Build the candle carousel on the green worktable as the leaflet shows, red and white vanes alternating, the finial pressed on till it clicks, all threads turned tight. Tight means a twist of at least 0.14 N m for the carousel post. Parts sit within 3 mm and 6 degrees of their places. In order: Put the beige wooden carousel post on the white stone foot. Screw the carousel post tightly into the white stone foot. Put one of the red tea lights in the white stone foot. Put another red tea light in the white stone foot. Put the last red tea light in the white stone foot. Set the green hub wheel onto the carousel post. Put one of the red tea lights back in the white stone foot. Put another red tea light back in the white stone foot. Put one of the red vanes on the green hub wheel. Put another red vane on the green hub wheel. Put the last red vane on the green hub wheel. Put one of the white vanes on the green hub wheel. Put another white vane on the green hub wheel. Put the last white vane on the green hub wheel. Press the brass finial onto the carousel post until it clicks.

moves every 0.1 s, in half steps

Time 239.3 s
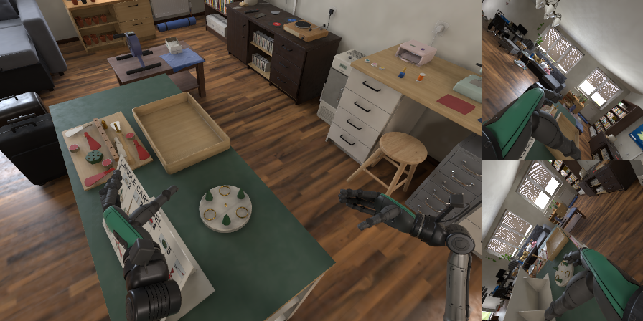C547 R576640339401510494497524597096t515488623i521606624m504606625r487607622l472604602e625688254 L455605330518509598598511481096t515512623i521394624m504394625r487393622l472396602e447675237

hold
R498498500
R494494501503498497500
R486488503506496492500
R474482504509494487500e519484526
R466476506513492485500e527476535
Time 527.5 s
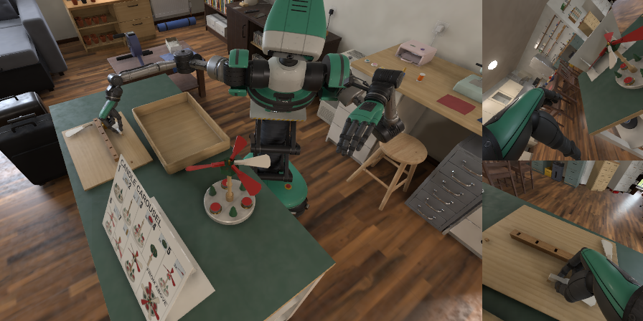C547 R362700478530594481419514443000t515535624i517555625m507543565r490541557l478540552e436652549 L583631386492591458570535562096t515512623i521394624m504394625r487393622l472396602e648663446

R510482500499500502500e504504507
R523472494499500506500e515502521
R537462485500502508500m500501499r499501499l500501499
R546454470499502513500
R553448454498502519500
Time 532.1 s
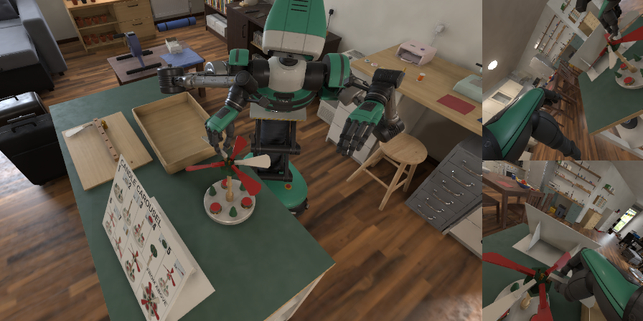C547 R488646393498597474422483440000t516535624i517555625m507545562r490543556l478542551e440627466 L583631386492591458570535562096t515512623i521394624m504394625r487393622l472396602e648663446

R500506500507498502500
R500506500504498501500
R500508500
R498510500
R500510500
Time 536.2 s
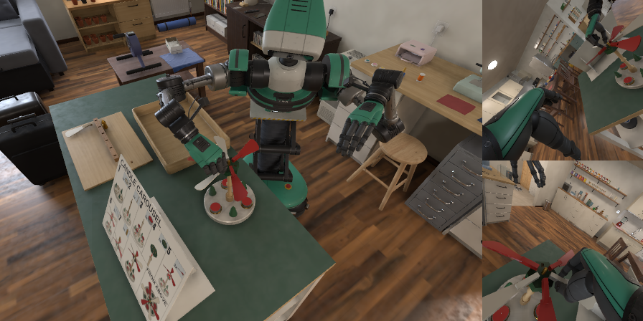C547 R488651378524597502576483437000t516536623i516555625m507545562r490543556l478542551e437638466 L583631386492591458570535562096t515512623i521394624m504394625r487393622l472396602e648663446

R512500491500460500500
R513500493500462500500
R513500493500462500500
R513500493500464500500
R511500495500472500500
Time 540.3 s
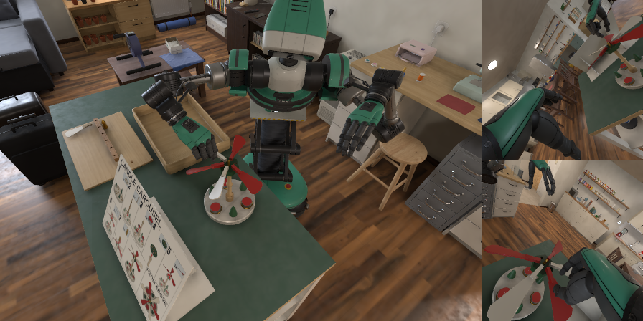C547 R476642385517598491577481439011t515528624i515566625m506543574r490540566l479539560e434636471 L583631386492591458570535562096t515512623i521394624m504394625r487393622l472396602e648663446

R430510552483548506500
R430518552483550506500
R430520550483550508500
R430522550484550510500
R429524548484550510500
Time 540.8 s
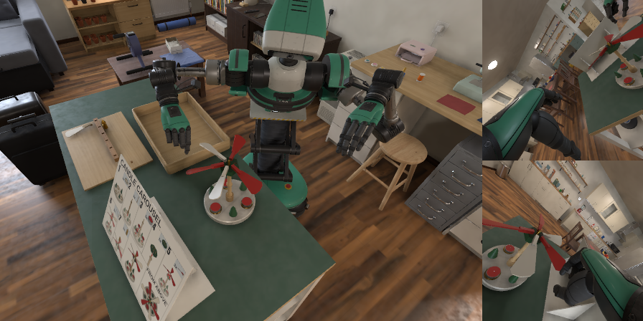C547 R456647398500596471542474413011t515528624i515566625m506543574r490540566l479539560e424640503 L583631386492591458570535562096t515512623i521394624m504394625r487393622l472396602e648663446

R426524545485550508500
R419524540487550507500e504510585
R411526534489550505500e509510572
R405526531488550503500e512508565
R399528535492552500500
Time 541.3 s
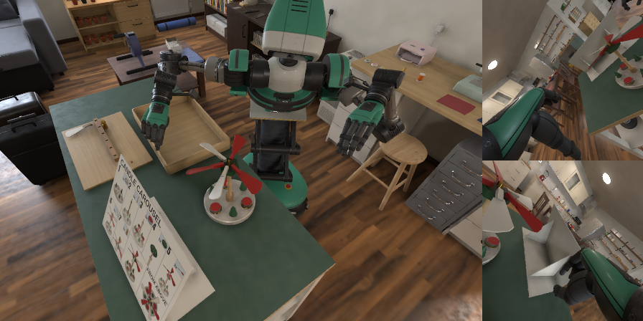C547 R432654408480591465500464407011t515528624i515566625m506543574r490540566l479539560e425642526 L583631386492591458570535562096t515512623i521394624m504394625r487393622l472396602e648663446

R398526539493552496500
R400528547492552494500
R404528552492554492500e516504541
R407528558492554492500e516510539
R412528561490552492500e516510533
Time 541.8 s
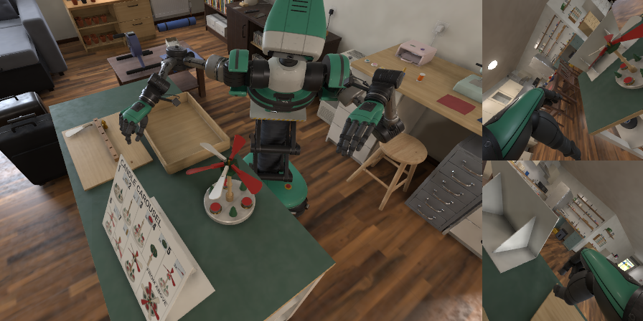C547 R405661423470591470453459422011t515528624i515566625m506543574r490540566l479539560e430643539 L583631386492591458570535562096t515512623i521394624m504394625r487393622l472396602e648663446

R419526565490552494500
R424528568490554494500
R429528571488554493500
R431530572488552493500
R433530572488552495500e510512516
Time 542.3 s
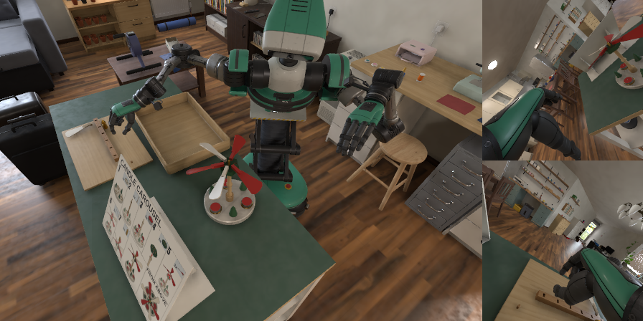C547 R385669442463590476420456458011t515528624i515566625m506543574r490540566l479539560e434644548 L583631386492591458570535562096t515512623i521394624m504394625r487393622l472396602e648663446

R430530568488552495500e506514509
R425528565486552495500e500508498
R421530563486552495500e497510495
R416528560486552495500
R415530556488552495500
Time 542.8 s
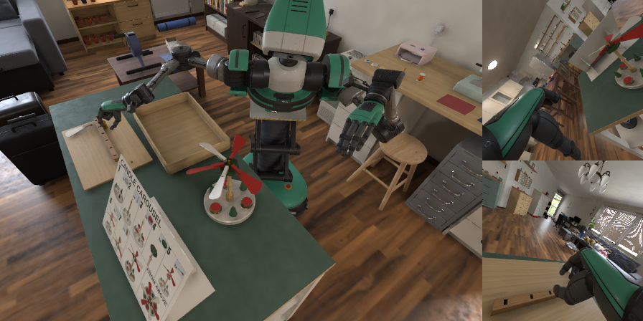C547 R363678460458589484409459507011t515528624i515566625m506543574r490540566l479539560e434647547 L583631386492591458570535562096t515512623i521394624m504394625r487393622l472396602e648663445

R414524552492552492500
R415526549497552488500
R419524547501552487500
R421522546505552486500
R424522543506550484500
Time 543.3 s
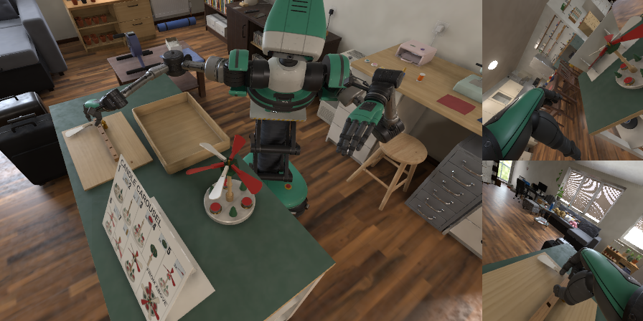C547 R340685474465594502419469550011t515528624i515566625m506543574r490540566l479539560e427646533 L583631386492590458570535562096t515512623i521394624m504394625r487393622l472396602e648663445

R427522540509550486500
R435524536509544487500
R444526530508538490500
R456524523506528492500
R471520515505518495500
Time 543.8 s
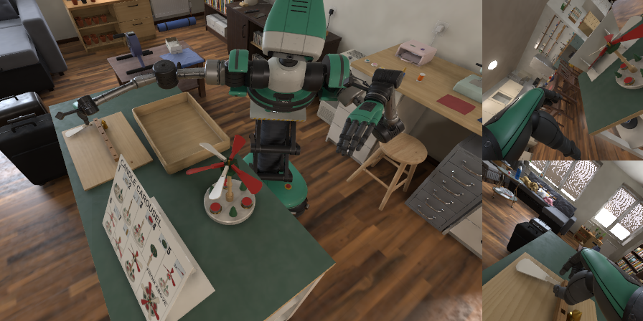C547 R326692484479596519438472574011t515528624i515566625m506543574r490540566l479539560e423645505 L583631386492591458570535562096t515512623i521394624m504394625r487393622l472396602e648663445

R483516508503510497500
R492510502
hold
R500502500
hold
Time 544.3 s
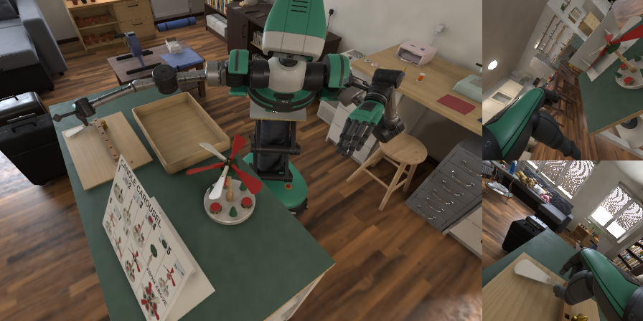C547 R324694485480596520440472575011t515528624i515566625m506543574r490540566l479539560e424646497 L583631386492591458570535562096t515512623i521394624m504394625r487393622l472396602e648663445

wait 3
R502500500
hold
hold
R500500500
hold
hold
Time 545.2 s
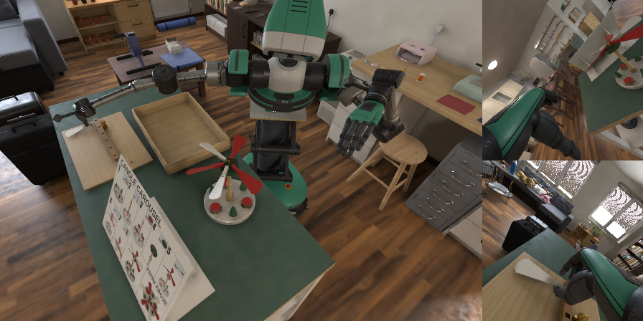C547 R324694485480596520440472575011t515528624i515566625m506543574r490540566l479539560e424646497 L583631386492591458570535562096t515512623i521394624m504394625r487393622l472396602e648663445

R500506502
R499512502
R495522505498502500500
R495528505498502499500
R497522505
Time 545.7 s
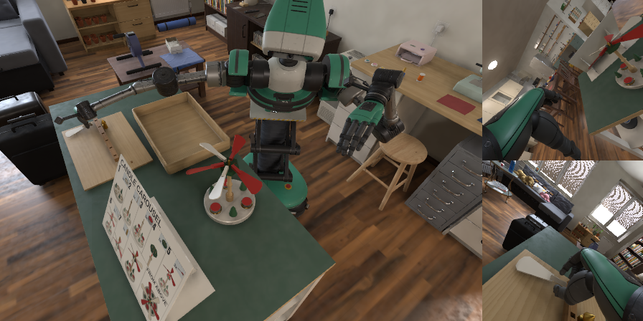C547 R323699486480596520441473576011t515528624i515566625m506543574r490540566l479539560e425648494 L583631386492591458570535562096t515512623i521394624m504394625r487393622l472396602e648663445

R497512503
R499506502
hold
hold
Rt500503500i500497500
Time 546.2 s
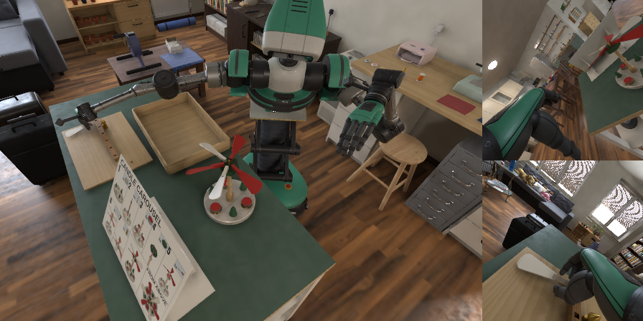C547 R323701486481596519441473576011t515528624i515566625m506543574r490540566l479539560e425649492 L583631386492591458570535562096t515512623i521394624m504394625r487393622l472396602e648663445

Rt500505500i500495500
Rt500505500i500495500
Rt500505500i501494500
Rt500505500i501494500
Rt500505500i501494500
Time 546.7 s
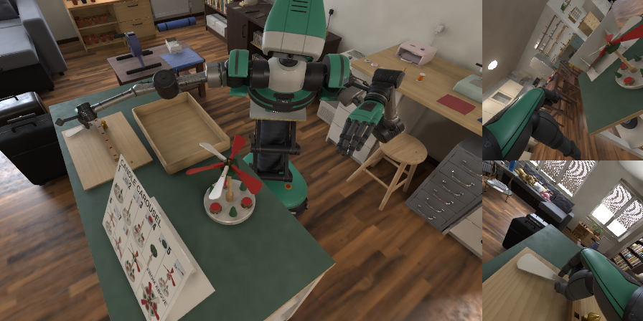C547 R323701486481596519441473576001t515535625i516559626m506543574r490540566l479539560e425649492 L583631386492591458570535562096t515512623i521394624m504394625r487393622l472396602e648663445

Rt500503499i500495499
Rt501509497i502489496m500500498r500500498l500500498
Rt502515494i503483493m500500497r500500497
Rt502517494i503483493m500500497r500500497l501500497
Rt502518494i503482493m500500497r500500497
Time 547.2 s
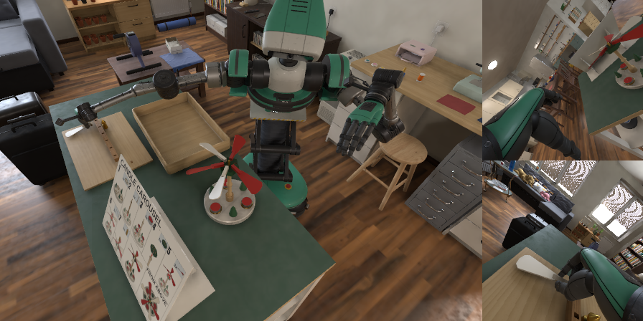C547 R323700486481596520441473576000t515537624i516557626m506543571r490540563l479540557e425649492 L583631386492591458570535562096t515512623i521394624m504394625r487393622l472396602e647663445

Rm500500497r500500497l501500498
Rm500500497r500500497l500500498
R500500500t501516494m500500497r500500497l500500498
hold
Rm500500497r500501497l500501498
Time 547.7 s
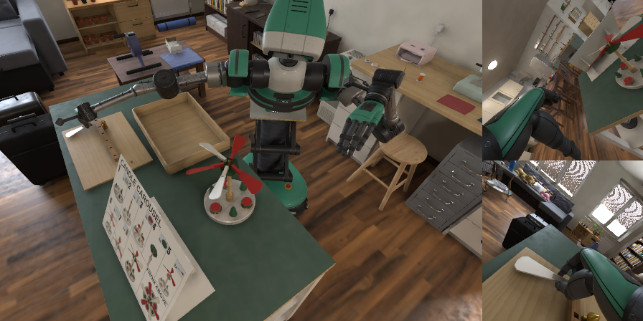C547 R323700486481596520441473576000t515538624i518557626m506543566r490540559l479540554e425649492 L583631386492591458570535562096t515512623i521394624m504394625r487393622l472396602e648663445

hold
hold
R502492500500498500500t502515494m500501498r500501499l500501498
R504480499
R516470496498494500500
R528464487497488503500t503515495m500501499r499502499
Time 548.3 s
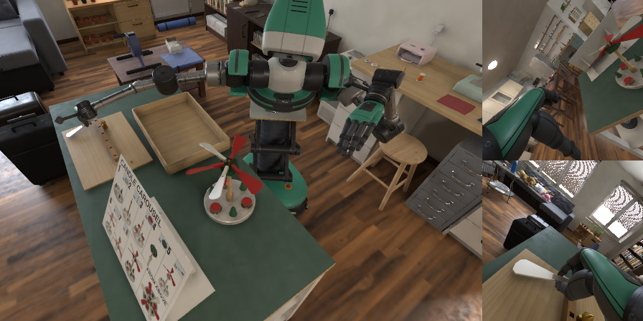C547 R325697485480596519439473574000t515538624i518557626m506544563r490541556l478542551e424646500 L583631386492591458570535562096t515512623i521394624m504394625r487393622l472396602e648663445

R541458482493482506500
R554454475493476506500e503502604
R567454469491470506500e510512602
R585456459489462507500e520516600
R599458451490458509500e524512589
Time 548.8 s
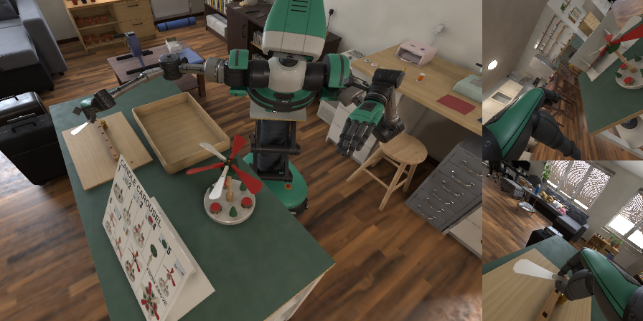C547 R340685477471595505424473559000t515538624i518557626m506545562r490543556l478542551e426647527 L583631386492591458570535562096t515512623i521394624m504394625r487393622l472396602e648662446

R605460450492456510500e527514578
R605462448495456512500
R602464446497456511500
R599462443498458509500
R594462438502458508500
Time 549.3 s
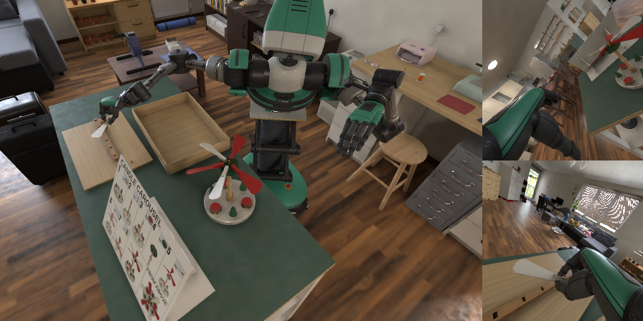C547 R368674462461591487410466526000t515538624i518557626m506545562r490543556l478542551e432649543 L583631386492591458570535562096t515512623i521394624m504394625r487393622l472396602e648663446

R588460429503458505500t504515495i501481492e499502496
R580460421505458503500
R574460414507458502500
R571460411507458502500
R571462411506460501500
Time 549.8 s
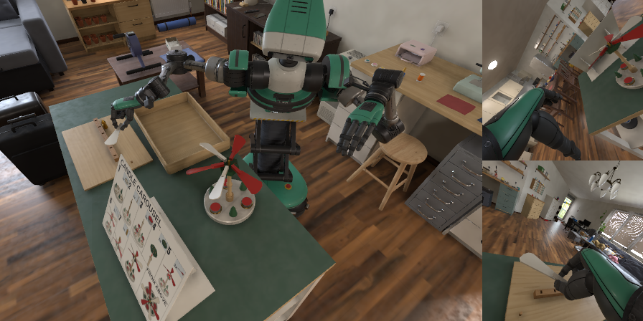C547 R389663439464591477409461488000t517537624i516557626m506545562r490543556l478542551e429647537 L583631386492591458570535562096t515512623i521394624m504394625r487393622l472396602e647663445

R574460414506460499500
R577460420507460496500
R584462424507462496500
R590464429505462497500t500516494
R594464436505462497500
